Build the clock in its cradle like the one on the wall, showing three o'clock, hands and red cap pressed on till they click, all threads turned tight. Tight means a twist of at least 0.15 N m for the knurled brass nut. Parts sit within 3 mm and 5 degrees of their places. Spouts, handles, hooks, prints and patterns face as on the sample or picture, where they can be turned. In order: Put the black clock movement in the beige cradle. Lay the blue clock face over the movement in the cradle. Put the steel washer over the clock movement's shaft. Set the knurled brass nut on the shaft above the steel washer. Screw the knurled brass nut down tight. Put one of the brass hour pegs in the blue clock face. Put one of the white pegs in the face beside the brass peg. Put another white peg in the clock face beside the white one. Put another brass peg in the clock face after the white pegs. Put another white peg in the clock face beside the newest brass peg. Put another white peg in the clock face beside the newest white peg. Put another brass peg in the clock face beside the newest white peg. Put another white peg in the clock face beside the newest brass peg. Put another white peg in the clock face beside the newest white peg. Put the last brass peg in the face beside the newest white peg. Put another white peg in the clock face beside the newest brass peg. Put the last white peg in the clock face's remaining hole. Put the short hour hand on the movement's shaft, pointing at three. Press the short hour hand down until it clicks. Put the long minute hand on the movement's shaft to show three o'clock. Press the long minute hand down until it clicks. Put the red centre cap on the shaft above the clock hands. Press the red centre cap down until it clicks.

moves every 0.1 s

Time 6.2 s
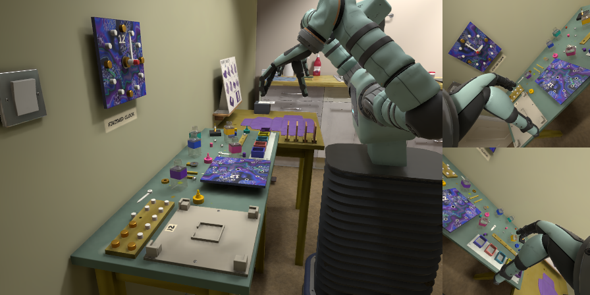C519 R564527529500600500404500529081t513490603i518589604m503590605e596482596 L536528432500600500596500471081t513510603i518411604m503410605e598532386

R502499501 L502498501
R502498501 L501500501
Re500503499 L501503501e498505500
R501499500 L501504501e497507501
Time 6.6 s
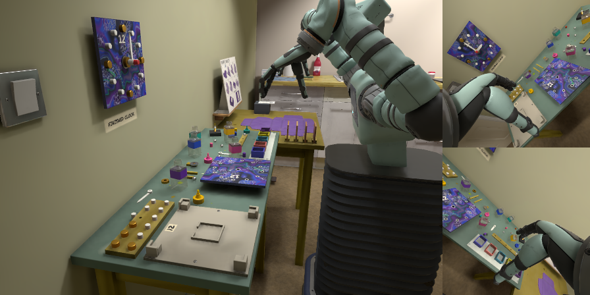C519 R564527529500600500404500529081t513490603i518589604m503590605e597482596 L536530432500600500596500471081t513510603i518411604m503410605e598533386

L502501501
R501498501
hold
hold
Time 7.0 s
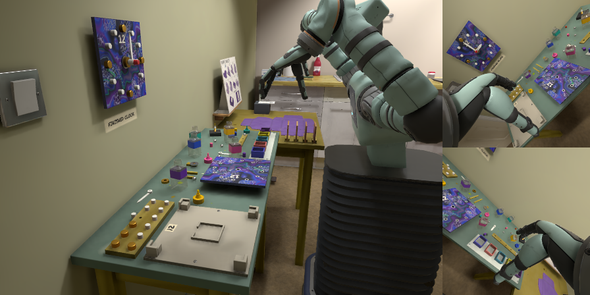C519 R564527529500600500404500529081t513490603i518589604m503590605e597482596 L536530432500600500596500471081t513510603i518411604m503410605e598534386

hold
hold
hold
L501499500
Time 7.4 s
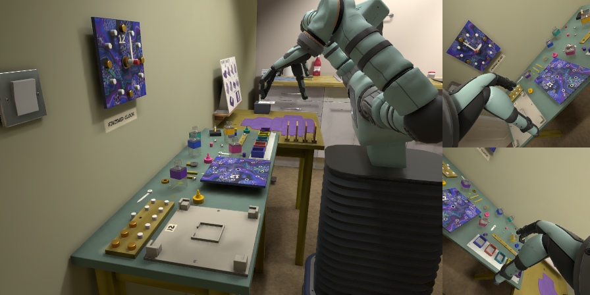C519 R564527529500600500404500529081t513490603i518589604m503590605e596482596 L536530432500600500596500471081t513510603i518411604m503410605e598534386

hold
hold
hold
B501501496
B504502485
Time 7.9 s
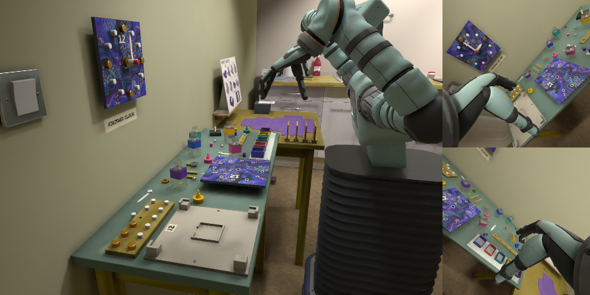C519 R564527529500600500404500530081t513490603i518589604m503590605e597482596 L536530433500600500595500470081t513510603i518411604m503410605e597534386

B507503470
B510505456
B514507445
B516507437
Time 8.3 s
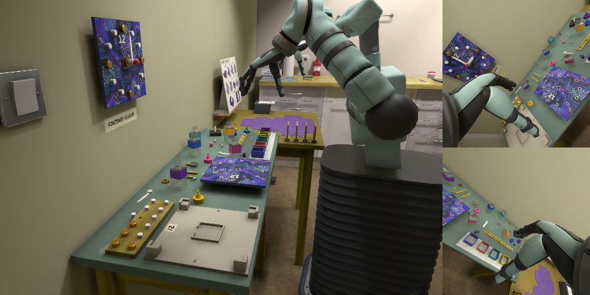C519 R562527539500600500409500541081t513490603i518589604m503590605e603483602 L522530447500600500591500459081t513510603i518411604m503410605e577534393

B517507431
B517508429
B517508431
B516507436
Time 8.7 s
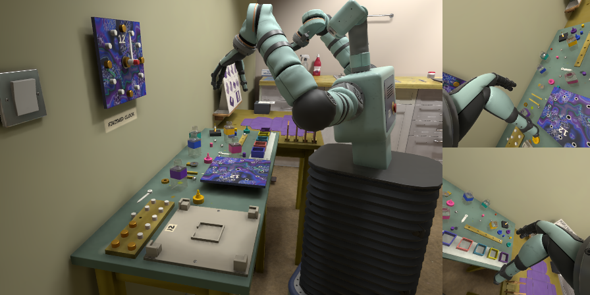C519 R561527556500600500420500560081t513490603i518589604m503590605e615483608 L503530474500600500580500440081t513510603i518411604m503410605e545534410

B514506444
B511505454
B507504468
B504502483
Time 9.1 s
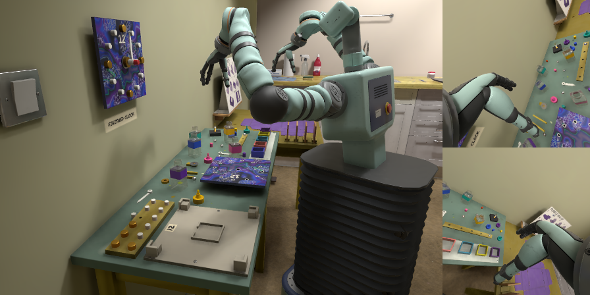C519 R563527567500600500429501571081t513490603i518589604m503590605e624482611 L493530495500600500571500429081t513510603i518411604m503410605e526534425

hold
hold
hold
hold
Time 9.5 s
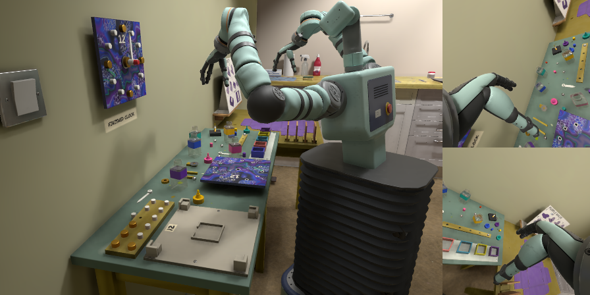C519 R563527567500600500430500571081t513490603i518589604m503590605e624482612 L493530496500600500570500429081t513510603i518411604m503410605e525534426

hold
Le497503502
Le493508505
Le490511508
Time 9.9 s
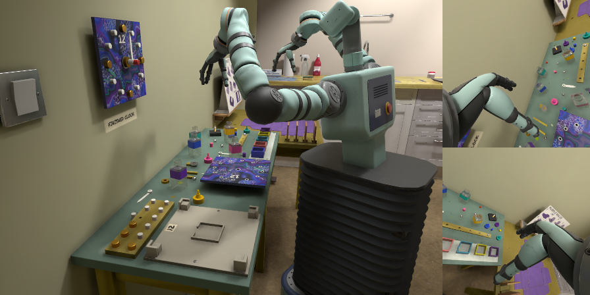C519 R563527568500600500430500571081t513490603i518589604m503590605e624482612 L493530496500600500570500429081t513510603i518411604m503410605e524536427

Le488513510
Le488511511
Le489511510
R503499501 L502499501t500498501i500502501m500503500e490509510
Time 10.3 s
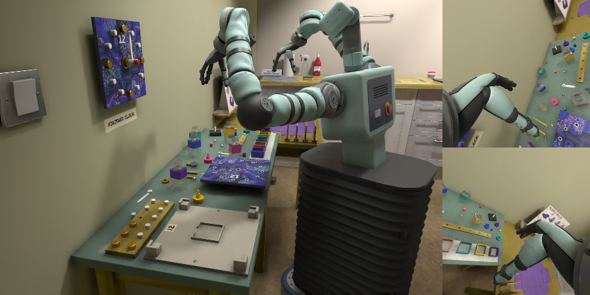C519 R563527568500600500430500571081t513490603i518589604m503590605e624482612 L493530496500600500570500429081t513510603i518411604m503410605e519541431

R506502507 L502502507500501500500t500495501i500505501m500505500e491508508
R510506515 L502507515500503500500m500505500
R516511528 L501515528500505500500t500494500i500506500m500505500
R522515539 L500521540500507500500t500495500i500505500m500505500
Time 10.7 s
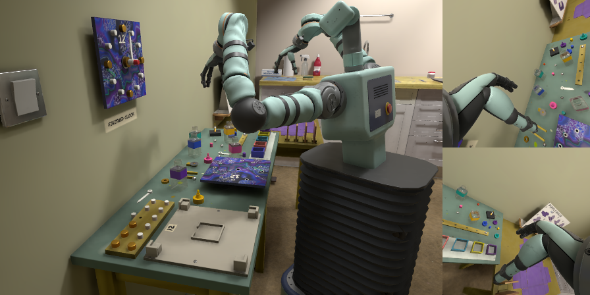C519 R567530574500600500430500571081t513490603i518589604m503590605e629485618 L493535503500600500567500426076t513505604i518417605m504416605e515543435

R525518544 L500524545500509500500t500494501i500503501m500502500
R526519545 L501526546500509501500t501475500i500516501m500509500
R526519544 L500526546501509501500t500494500i500503500m500502500
R526518543 L500526546502509500500t501482499i500512500m500506500e484504525
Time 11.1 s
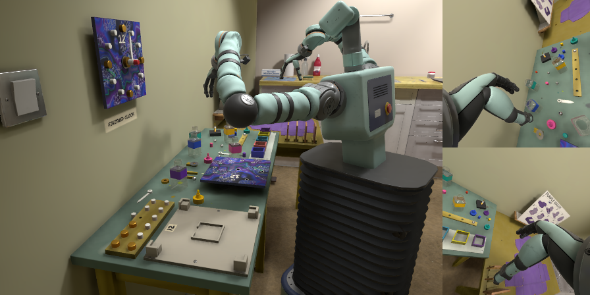C519 R577539594500600500430500571081t513490603i518589604m503590605e647494631 L492546523500600499557499418051t513489605i518428606m504423605e510541442

R526518544 L500526545502509500500t499512499i500492499m500498500e481512531
R525519545 L499526546501509500500m500498500e480518536
R525519545 L499525547501509501500e481525542
R526519544 L500526547501509501500e484531545
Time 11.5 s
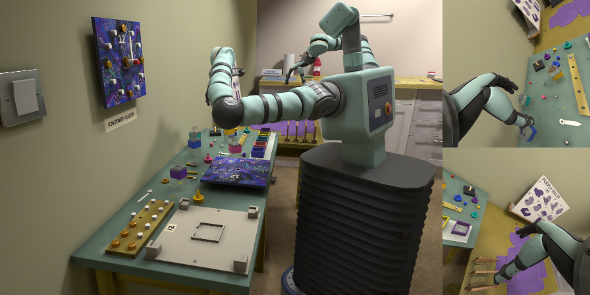C519 R588548614500600500430500571081t513490603i518589604m503590605e670505636 L491559543500600499545499411064t512498605i518422606m504421605e502548457

R526519544 L501526547501509501500e489533547
R525518544 L500527547501508500500
R525518544 L500527546501508500500
R525519544 L499527546501509501500
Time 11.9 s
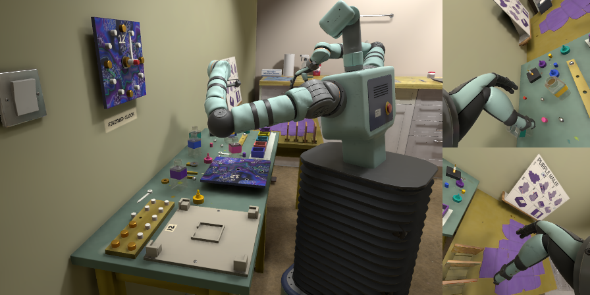C519 R599557634500600499430501571081t513490603i518589604m503590605e690513632 L491571564501600499534499406067t512500604i518421606m504421605e498560477

R525519544 L499527546501509501500
R525518543 L499527546501509500500
R524518542 L499527546501508500500
R523517540 L499527545501508501500
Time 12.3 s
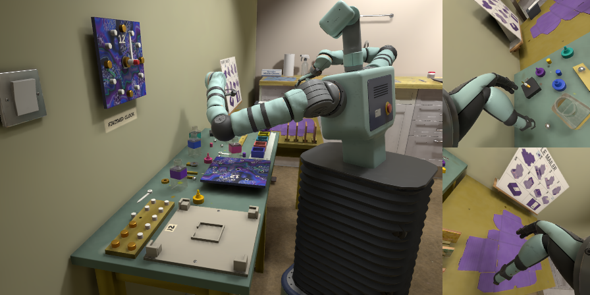C519 R610566654500600499430501571081t513490603i518589604m503590605e700517626 L490583585501600499520499402067t512500604i518421606m504421605e501569496

R518512530 L499526544501508501500
R511507518 L499525541501508500500
R505503508 L499521527501505500500
L499516512501502501500
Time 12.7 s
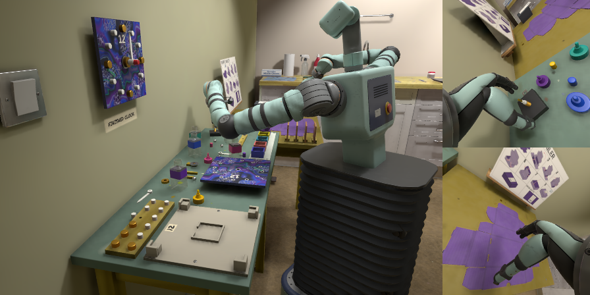C519 R615571664500600499430501571081t513490603i518589604m503590605e702517624 L489594602500600499510499400067t512500604i518421606m504421605e506572511

L500510503
hold
hold
L499502499
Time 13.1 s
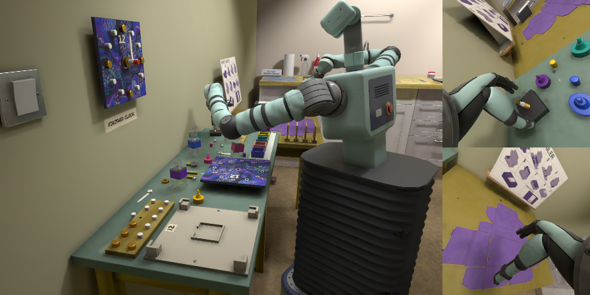C519 R616571664500600500430500571081t513490603i518589604m503590605e702517624 L490596603499600500509500400067t512500604i518421606m504421605e507573512

hold
hold
hold
hold
hold
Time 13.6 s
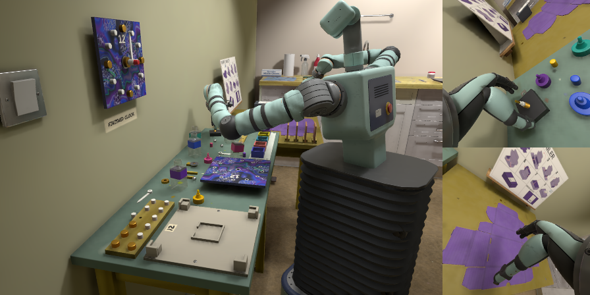C519 R615571664500600500430500571081t513490603i518589604m503590605e702518624 L489596603499600500509500400067t512500604i518421606m504421605e507573512

hold
R499496498
hold
R499497498
hold
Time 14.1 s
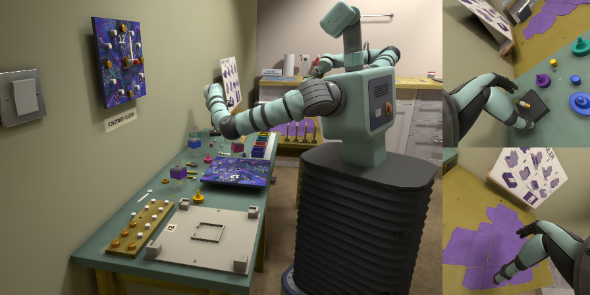C519 R615570663500600500430500571081t513490603i518589604m503590605e702517624 L489596603499600500509500400067t512500604i518421606m504421605e507573512

hold
L500503498
L500507498
L500513498500501499500e505511500
L499515497
